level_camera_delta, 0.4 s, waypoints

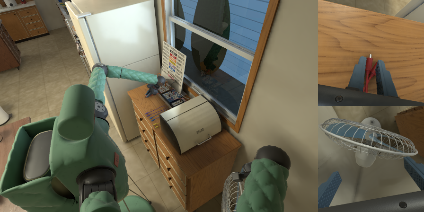R 272 713 281, 0 100 0, -29 0 96, 110. L -212 1111 1346, -65 76 5, -23 -27 93, 19. Base. Camera 1142, -6 68 73, 100 9 0

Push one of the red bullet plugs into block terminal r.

R500500500 L500510494503500502500 B500500500
